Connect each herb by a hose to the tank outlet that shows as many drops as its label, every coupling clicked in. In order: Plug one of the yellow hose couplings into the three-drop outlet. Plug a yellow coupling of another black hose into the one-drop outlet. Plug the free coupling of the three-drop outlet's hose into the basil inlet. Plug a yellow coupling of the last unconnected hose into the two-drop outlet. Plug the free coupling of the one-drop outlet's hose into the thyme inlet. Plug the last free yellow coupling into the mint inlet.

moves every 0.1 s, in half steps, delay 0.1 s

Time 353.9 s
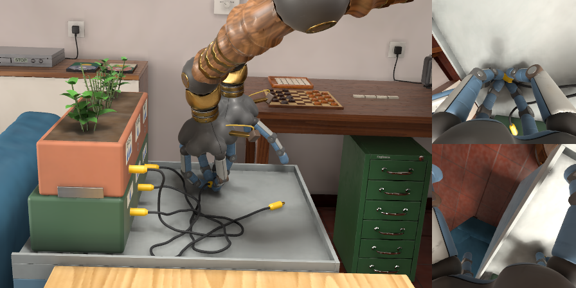C517 R515618611506598519469520407195t500364659i637500662m500638662r361500662e562503677 L501619571511594531546523414013t500520678i514500678m500487678r480499678e535506465

R504490505 Lt500490495i486500492m501514492
R505480511m501500500 L502498499
R509470518 L502496499i486499492
R513466525e509478518 L503492500
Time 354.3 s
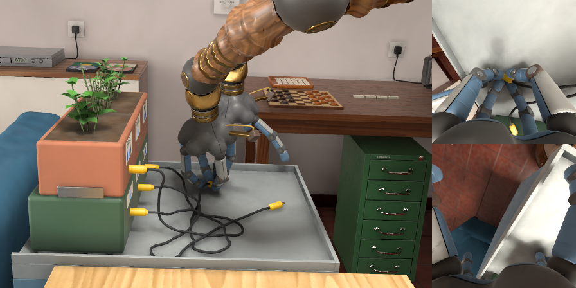C517 R515615613506598519469520407195t500364659i637500662m500638662r361500662e563500679 L501619571511594531546523414012t500520678i513500678m500488678r481498677e535506465

R521468525502502499500e511474522 L503490500i489499494m501512493r510506495
R531472522502506499500e513478525 L502484499
R541476519502508499500 L502478496
R546478518502508499500 L502476496e497484502
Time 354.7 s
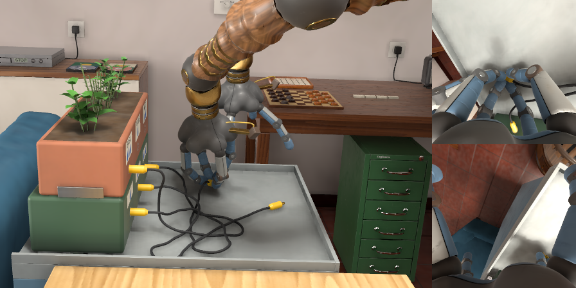C517 R521609618507598520466521408195t500364659i637500662m500638662r361500662e567495686 L501616571511594531546523414009t500520678i509502676m498492676r482497677e535504464

R545478517502508499500 L502476499r510507495e498486504
R541482515500506497500 L502480499e500494500
R531486512500504497500 L503486498
R516492505 L502490499
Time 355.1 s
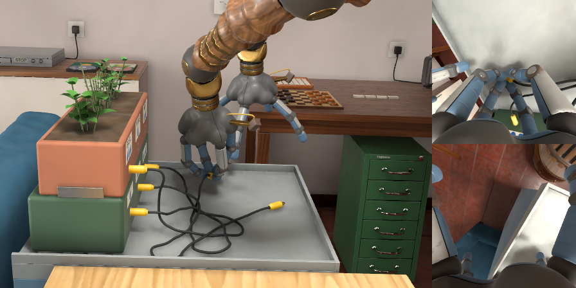C517 R529604622509598520462522410195t500364659i637500662m500638662r361500662e571492691 L501612570510594531546523414009t500520679i508502675m498492676r482498677e535500463

hold
hold
Lt500489494r510508495
R503498500
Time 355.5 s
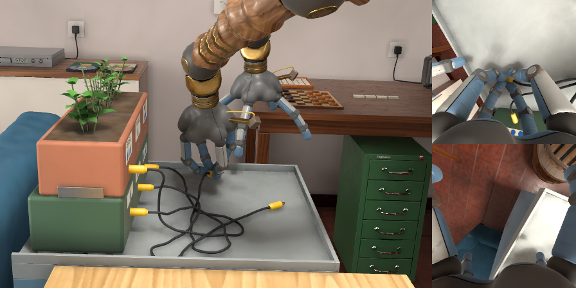C517 R530604622509597520461522410195t500364659i637500662m500638662r361500662e571492691 L501611570511594531546523414009t500520679i508502675m497492676r481498677e535500463

hold
hold
hold
L500492497500496503500
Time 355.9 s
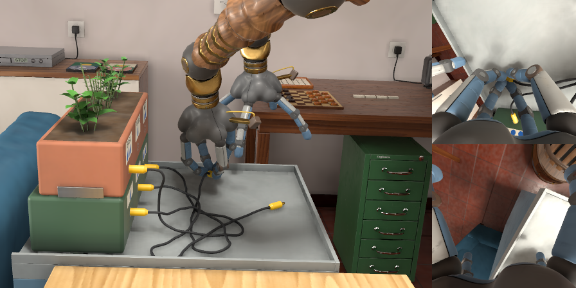C517 R531604623509597520461522410195t500364659i637500662m500638662r361500662e571492691 L501611570511594531546523414008t500520679i508503675m497492676r481498677e535500463

L500486493498488504500
L495474486496476505500t500488493i491497494r511508494
L491464482496464508500e501452487
L488456477495454511500e501438487
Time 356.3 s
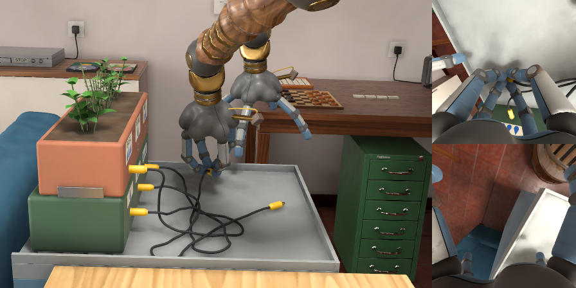C517 R531604623509597520461522410195t500364659i637500662m500638662r361500662e571492691 L499607569503595530556523420008t500520678i508503675m497492676r481498677e536493460

L487452475494448512500
L487454475494446512500
L487460475497446512500
L487474475501448514500
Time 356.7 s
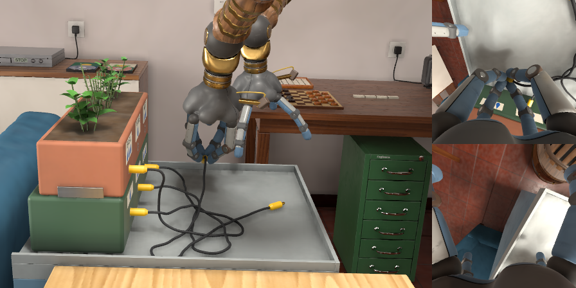C517 R531604623509597520461522410195t500364659i637500662m500638662r361500662e571492691 L496598563484596524580527446008t500520678i508503675m497492676r481498678e536481458

L487482475503448515500
L488490474506446515500e505520484
L487494475510446517500e505534486
Re498504497 L487496475511448519500e509546481
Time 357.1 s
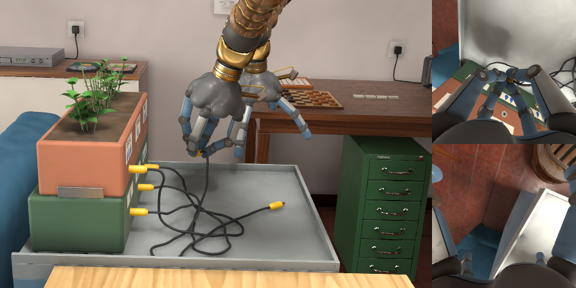C517 R531603623509597520461522410195t500364659i637500662m500638662r361500662e571491691 L491594557465592517591538482008t500520678i508503675m497492676r481498678e538484454

L487496475514450519500e510556483
L487492475517452520500
L485490473518452521500
L487486475522454523500e519568479
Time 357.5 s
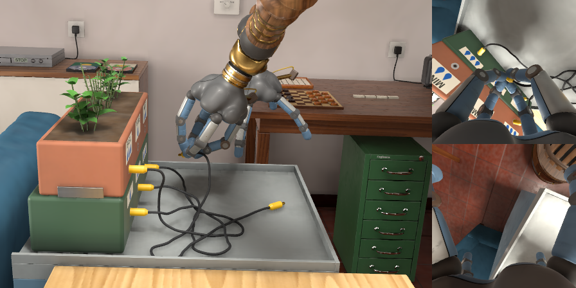C517 R531604623509597520461522410195t500364659i637500662m500638662r361500662e571492691 L487593551447584511584550521008t500520678i508503675m497492676r481498678e542496448

L485482473525456524500e523568478
L487480475525458524500e525568479
L485480476525460524500e522564489
L480484480520466520500
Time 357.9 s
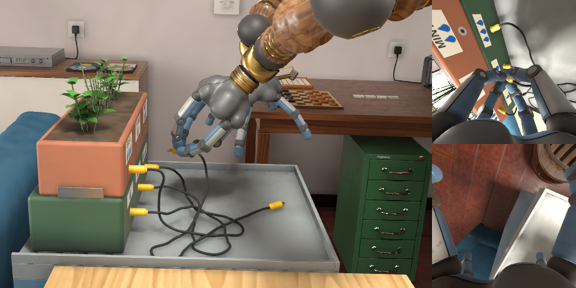C517 R531604622509597520461522410195t500364659i637500662m500638662r361500662e571492691 L483589546431572505562555555008t500520678i508503675m497492676r481498678e547510443

L474490485515474517500
L470496492510484510500
L470502497504492505500e497512512
L477502499e492500513
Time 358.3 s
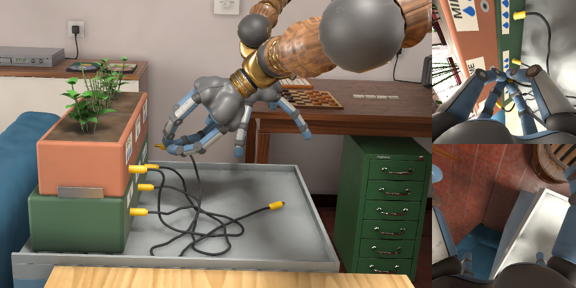C517 R531604623509597520461522410195t500364659i637500662m500638662r361500662e571492691 L476587542424565500546554571008t500520678i508503675m497492676r481498678e548516444

L488500501501500502500e496500508
L496498501
hold
hold
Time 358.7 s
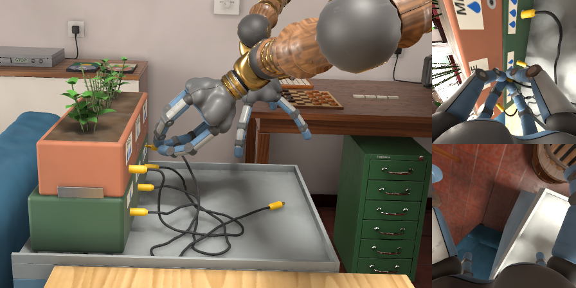C517 R531604623509597520461522410195t500364659i637500662m500638662r361500662e571492691 L473587543423564500545554571008t500520678i508503675m497492676r481498678e548516444

L497498500498498501500
L493498500498494501500
L491498502501492502500
L491498502501494502500
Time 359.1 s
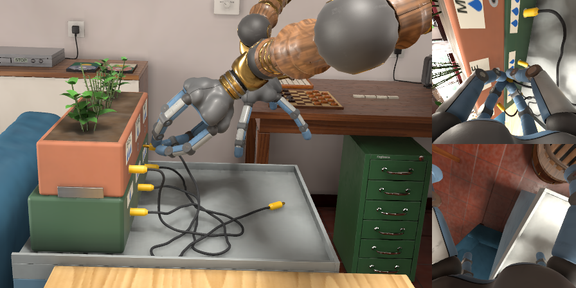C517 R531604623509597520461522410195t500364659i637500662m500638662r361500662e571492691 L472587543423564497542554573008t500520678i508503675m497492676r481498678e547517446

L490498500
L490498500
L493498500
L493498500
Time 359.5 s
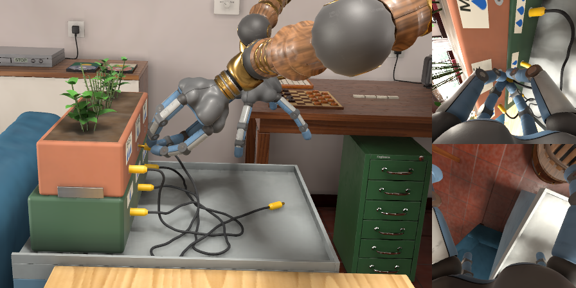C517 R531604623509597520461522410195t500364659i637500662m500638662r361500662e571492691 L469587542423564496541555573008t500520678i508503675m497492676r481498678e547518447

hold
hold
hold
L499498498499500513500t500484490i485497490m504516488r520509488e498502504
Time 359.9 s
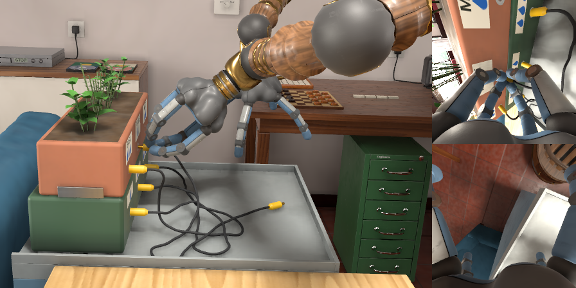C517 R531604623509597520461522410195t500364659i637500662m500638662r361500662e571492691 L469587543423564496541555573007t500519678i507503675m496493675r480498678e547518447

L497498500499502523500t500482489i482497488m504519486r523509486
L497498500499504526500i482497487m504519486r524509485
L496498498499504526500t500482489i483496488
L493498498500504527500e519542496
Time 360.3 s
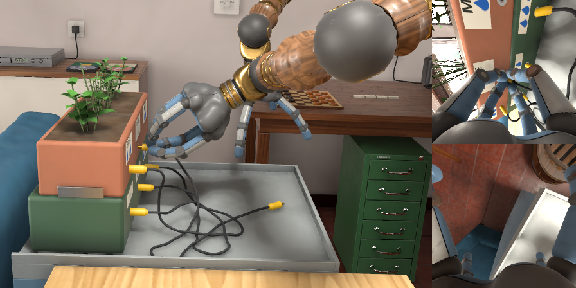C517 R531604623509597520461522410195t500364659i637500662m500638662r361500662e571492691 L468587542414550497533561572004t500519678i505505673m495495674r480499678e548521447

L494498499500504527500e528556494
L494496499499504518500
L494496499499502508500
hold
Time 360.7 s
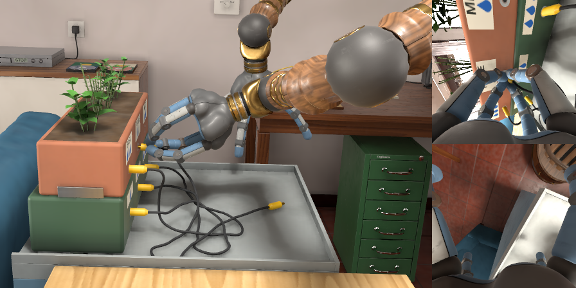C517 R531604622509597520461522410195t500364659i637500662m500638662r361500662e571492691 L468587543408540499528565571004t500518677i505505673m495495673r480499678e552528445

hold
L497496500t500485491i486495490m505515490r522508487
L500496500t500490494i491496494m504510494r515504492
L500496500t500496498i497499498m501503498r505502497
Lt500501500i501500500m500500499r500501500
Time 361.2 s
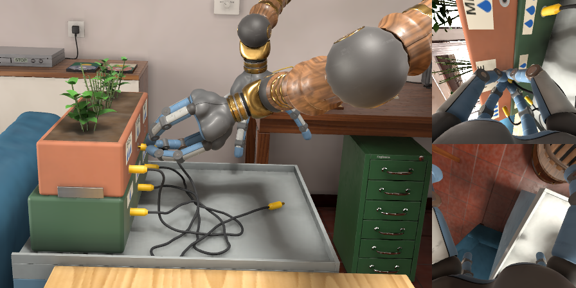C517 R531604622509597520461522410195t500364659i637500662m500638662r361500662e571492691 L468587543408540499527565571004t500519677i506505673m495495674r480498678e552529445

Lt500501500i501500500m500499500r499500500
Lt500502500i501500500m500499500r499501500
Lt500502499i502500499m500498499r499501499
Lr499501499
hold
L504500499500500503500i501500500
